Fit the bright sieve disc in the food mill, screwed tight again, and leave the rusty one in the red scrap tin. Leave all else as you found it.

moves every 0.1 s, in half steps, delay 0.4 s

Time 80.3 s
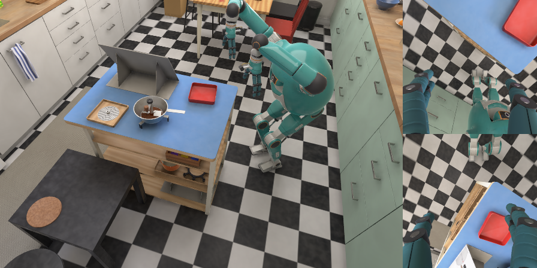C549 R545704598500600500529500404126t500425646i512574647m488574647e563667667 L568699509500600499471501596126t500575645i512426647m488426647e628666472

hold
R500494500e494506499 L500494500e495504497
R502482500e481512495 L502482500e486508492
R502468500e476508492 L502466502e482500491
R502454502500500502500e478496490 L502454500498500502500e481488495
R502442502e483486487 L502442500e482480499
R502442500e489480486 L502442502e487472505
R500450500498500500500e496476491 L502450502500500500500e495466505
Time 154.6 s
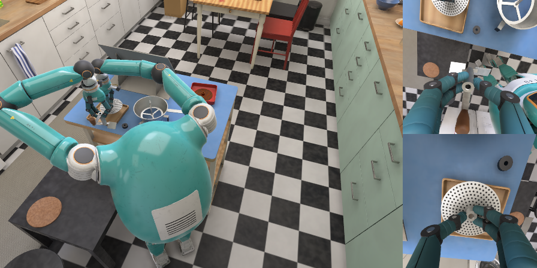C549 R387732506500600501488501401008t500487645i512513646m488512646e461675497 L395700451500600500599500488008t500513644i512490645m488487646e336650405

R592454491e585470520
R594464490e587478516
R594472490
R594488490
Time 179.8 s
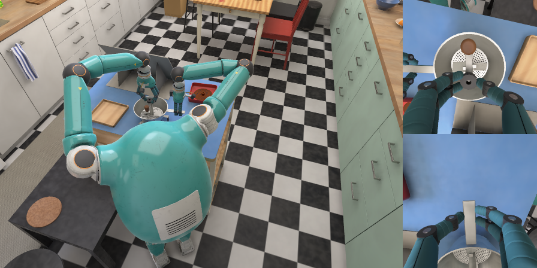C549 R478733493500600500488500401017t500482645i512516645m488517646e553667496 L439718499500600500401500516021t500519645i512481647m488481647e389644445

L502500500502622500500
L502500500502622500500e493516505
L502500500502622500500
L502500500502620500500
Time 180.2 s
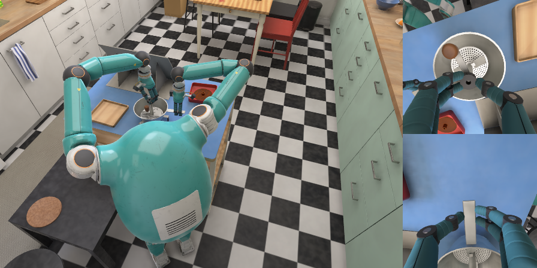C549 R478733493500600500488500401017t500482645i512516645m488517646e553667496 L439718499500600500426500567019t500518645i512482646m488482646e386648446

L502500500502622500500
L502500498502622500500
L502500498502620500500
L500500498500620500500
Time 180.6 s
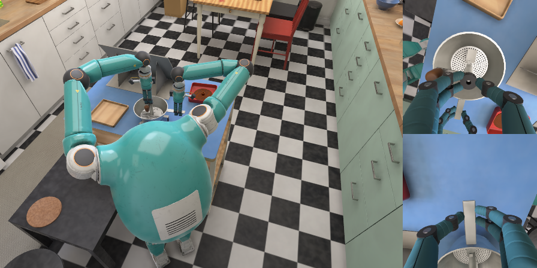C549 R478733493500600500488500401017t500482645i512516645m488517646e553667496 L440718499500600500506500600019t500518645i512482646m488482646e385652448

L500500498502622500500
L500500498502622500500
L500500498502622500500e496510501
L500500498500620500500
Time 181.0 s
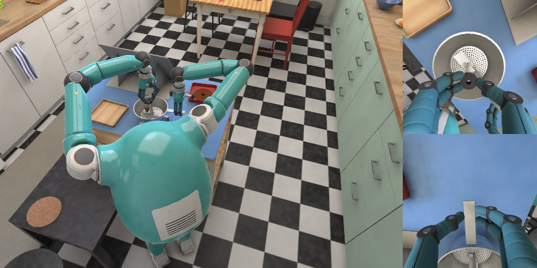C549 R478733493500600500488500401017t500482645i512516645m488517646e553667496 L440718499500600500582500557019t500518645i512482646m488482646e383657449

L498500498500622498500
L498500498500622498500
L498500500502620500500
L498500500502620500500
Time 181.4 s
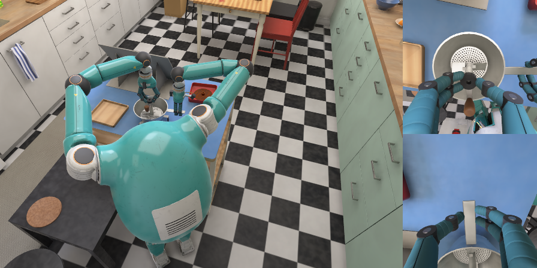C549 R478733493500600500488500401017t500482645i512516645m488517646e553667496 L440718498500600500596500471019t500518645i512482646m488482646e382661450

L498500500500622500500
L498500500500614500500t500478490i500518493m500519493
L498500500500572500500t500492497i500506498m500507498
Lt500501500i500499500m500499500
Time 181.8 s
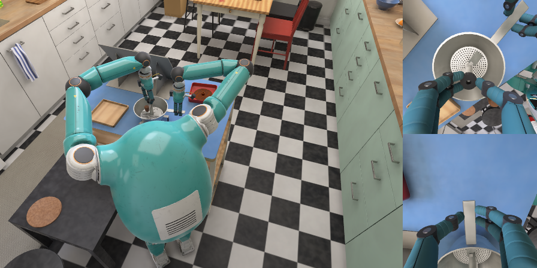C549 R478733493500600500488500401017t500482645i512516645m488517646e553667496 L440718498500600500538500407019t500518645i512482646m488482646e381664451

Ri500490496m500492497 Lt500502500i500498500m500498500
Lt500503500i500497500m500497500
Lt500503500i500496500m500496500
Lt500504500i500496500m500495500
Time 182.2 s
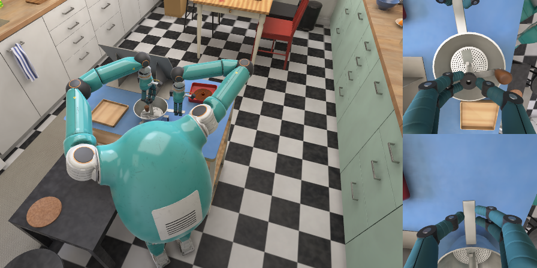C549 R478733493500600500488500401017t500482645i512516645m488517646e553667496 L439718498500600501464500407020t500518645i512482646m488481647e381667451

Lm500497500
hold
Lt500501500
hold
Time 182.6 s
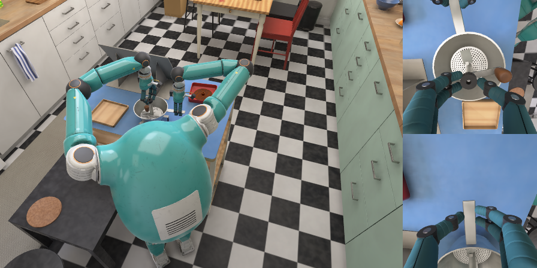C549 R478733493500600500488500401017t500482645i512516645m488516646e553667496 L439718498500600500463500407027t500522645i512478647m488478647e381667451

hold
L502500500500452500500
L502500500498402500500
L502500500498380500500e502482498
L502500500500378500500
L502500502500380500500
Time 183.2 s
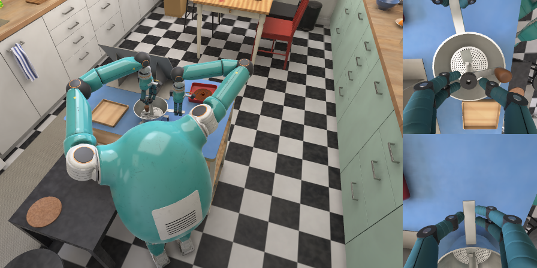C549 R478733493500600500488500401017t500482645i512516645m488516646e553667496 L439718498500600500463500407033t500525645i512475647m488475647e381667451

L502498502500380500500
L502500502500378500500
L502500502500378500500
L500500502498378500500
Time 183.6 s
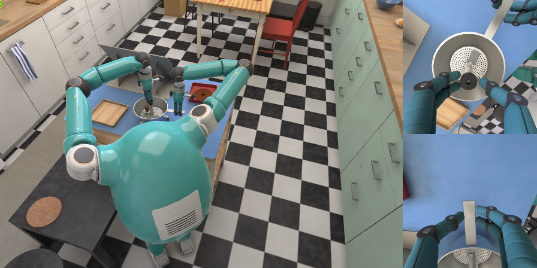C549 R478733493500600500488500401017t500482645i512516645m488516646e553667496 L440718498500600500541500409033t500525645i512475647m488475647e381664451

L500500502498378500500
L501500504500380500500e507478495
L498500502500380500500
L498498502500380500500
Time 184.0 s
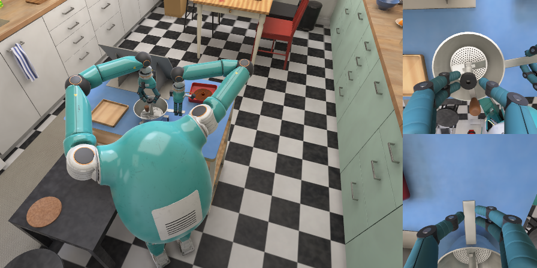C549 R478733493500600500488500401017t500482645i512516645m488516646e553667496 L440718498500600500597500475033t500525645i512475647m488475647e382661450

L498502502498378500500
L498500500498378500500
L498500500498380500500
L498498500500380500500
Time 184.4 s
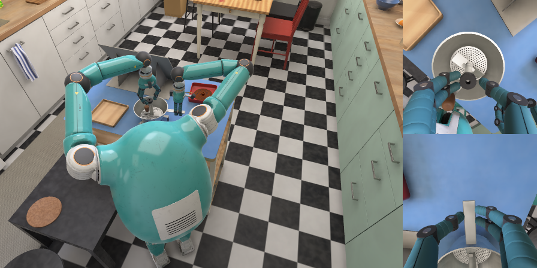C549 R478733493500600500488500401017t500482645i512516645m488516646e553667496 L440718499500600500580500560033t500525645i512475647m488475647e384657449

L498500498500378500500
L498500498498378500500e510472490
L498500498498380500500
L498498498498380500500
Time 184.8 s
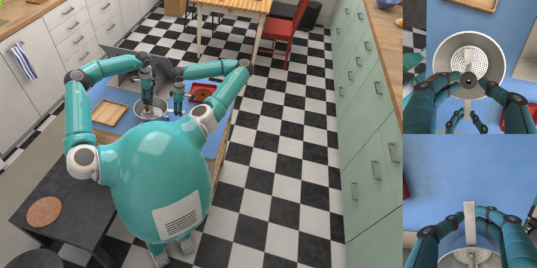C549 R478733493500600500488500401017t500482645i512516645m488516646e553667496 L440718499500600500503500600033t500525645i512475647m488475647e385653448

L498502498498388500500t500497500i500504500m500505500
L500500500500428500500t500496500i500505500
Lt500496500i500505500m500505500
L500500500500496500500t500496500i500505500m500505500
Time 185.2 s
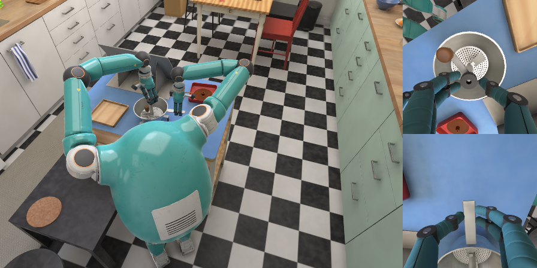C549 R478733493500600500488500401017t500482645i512516645m488516646e553667496 L440718499500600500423500564033t500525645i512475647m488475647e387648446

Lt500501500i500505500m500505500
Lt500499500i500501500m500501500
Lt500487495i500510496m500509496
L498500500t500474489i500519492m500518492
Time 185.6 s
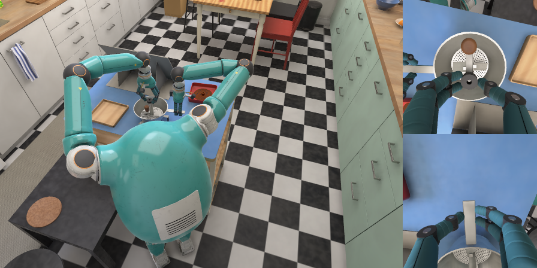C549 R478733493500600500488500401017t500482645i512516645m488516646e553667496 L439718499500600500401500516026t500522645i512479647m488480647e389644445

L498500500500508500500t500468483i500526488m500525488
L500498500500550500500m500524489
L500498502502596500500i500526488m500525489
L502498502502616500500t500470484
L502498500502620500500
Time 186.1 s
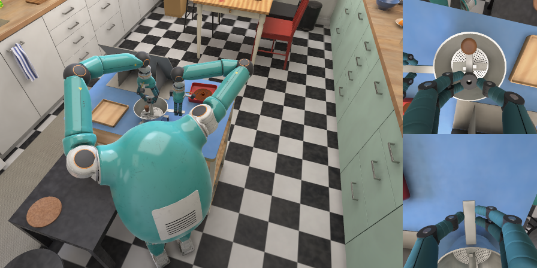C549 R478733493500600500488500401017t500482645i512516645m488516646e553667496 L439718499500600500401500516020t500519645i512481646m488483646e389645445

L502500500500622500500
L500498500500622500500
L502498500502620500500e495514505
L502500500502620500500
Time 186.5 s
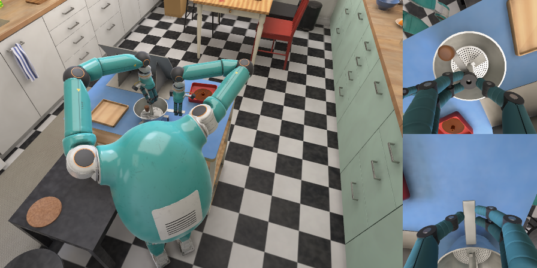C549 R478733493500600500488500401017t500482645i512516645m488516646e553667496 L440718499500600500434500575019t500519644i512482646m488484646e386649447

L502498500502622500500
L500498500502622500500
L502500500502622500500
L502500500502622500500
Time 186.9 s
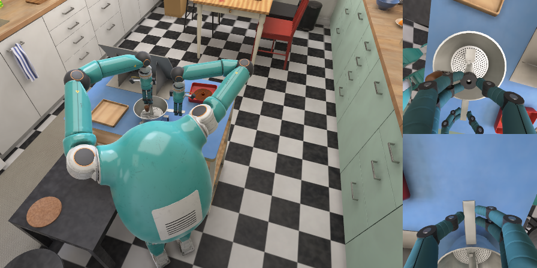C549 R478733493500600500488500401017t500482645i512516645m488516646e553667496 L440718499500600500517500599019t500519644i512481646m488483646e385653448

L502498500502620498500
L500498500500620498500
L500500498500622500500e496510501
L502500498502622500500
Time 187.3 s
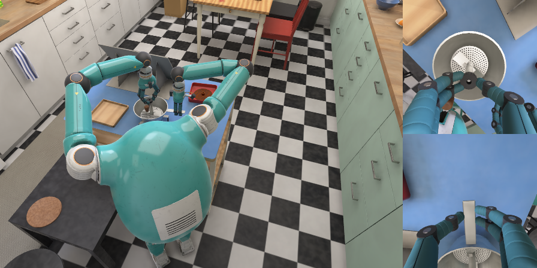C549 R478733493500600500488500401017t500482645i512516645m488516646e553667496 L440718499499600500588501547019t500519644i512481646m488483646e383658450

L500500498502622498500
L500500498500622498500
L500498498500620498500
L502498498500620500500
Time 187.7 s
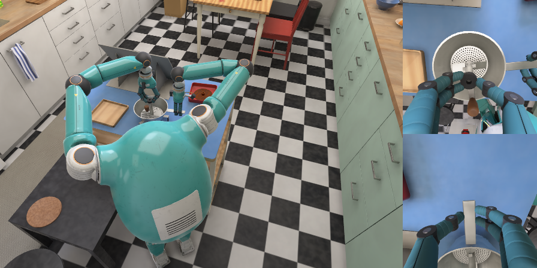C549 R478733493500600500488500401017t500482645i512516645m488516646e553667496 L440718498499600500592501461019t500519644i512482646m488484646e382661450

L500500498500622500500
L502500498500614500500t500477489i500520492m500518493
L502498498500572498500t500492497i500507498m500506498
Lt500501500i500499500m500499500
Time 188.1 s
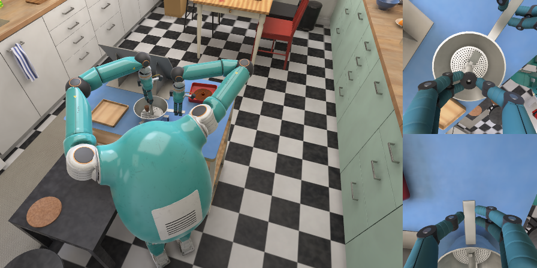C549 R478733493500600500488500401017t500482645i512516645m488516646e553667496 L440718498500600500527500404019t500519644i512482646m488484646e381665451

L502500498498506500500t500502500i500498500m500498500
Lt500503500i500497500m500498500
Lt500503500i500497500m500497500
L502500500500498500500
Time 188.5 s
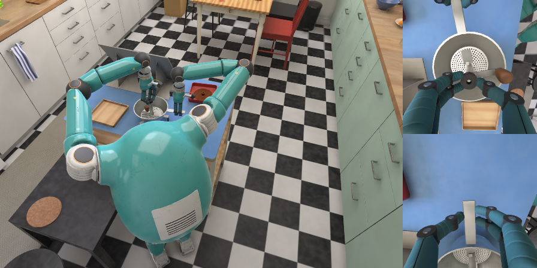C549 R478733493500600500488500401017t500482645i512516645m488516646e553667496 L439718498500600500463501407021t500520645i512481647m488482646e381667451

Lt500501500
L500500500500492500500
L500500500500450500500t500499500
L500500500500404500500e502484498
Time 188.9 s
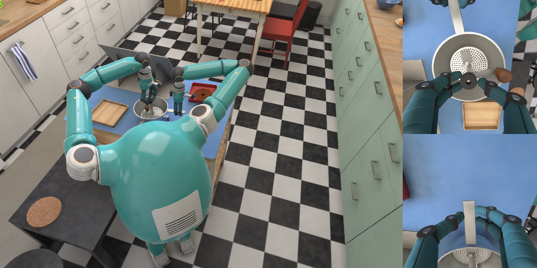C549 R478733493500600500488500401017t500482645i512516645m488516646e553667496 L439718498500600500462500408028t500523645i512477647m488479647e381667451

L502500500500384500500t500501500m500498500
L502500500500380500500i500499500
L500500500498378500500t500502501m500498500
L500498502498378500500
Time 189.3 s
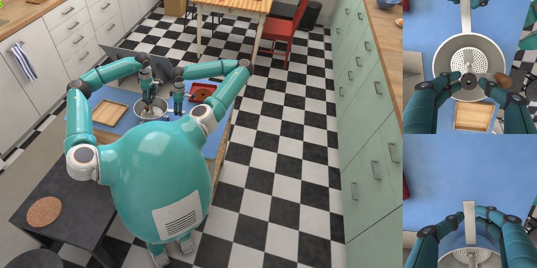C549 R478733493500600500488500401017t500482645i512516645m488516646e553667496 L440718498500600500486500401029t500523645i512476647m488478647e381667451

L500498502500378500500
L500500502500380500500t500501500
L500500502498380500500
L500500502498378500500e507478495
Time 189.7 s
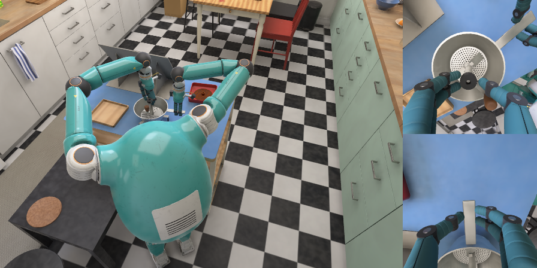C549 R478733493500600500488500401017t500482645i512516645m488516646e553667496 L440718498500600500569500427032t500525645i512476647m488476647e382664451

L500500500500378500500
L498498500500380500500
L498500500498380500500
L498498502498378500500
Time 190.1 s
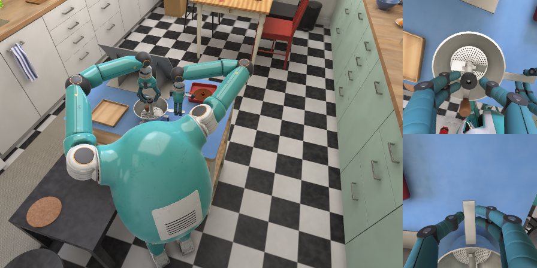C549 R478733493500600500488500401017t500482645i512516645m488516646e553667496 L440718499500600500600500508033t500526646i512475647m488476647e383661450

L498500502498378500500
L498500500500380500500
L498500498500380500500
L498498498498378502500
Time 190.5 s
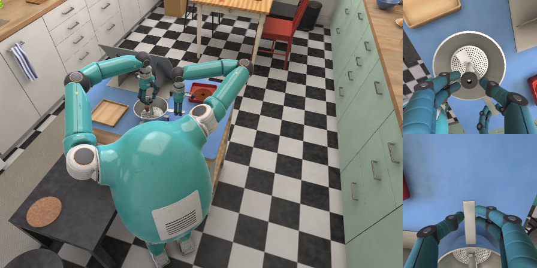C549 R478733493500600500488500401017t500482645i512516645m488516646e553667496 L440718499500600500556500583033t500526645i512475647m488476647e384656449

L498500498498378500500e513470491
L498500500498380500500
L498498498498380500500
L500498498500388500500t500496500i500505500m500504500
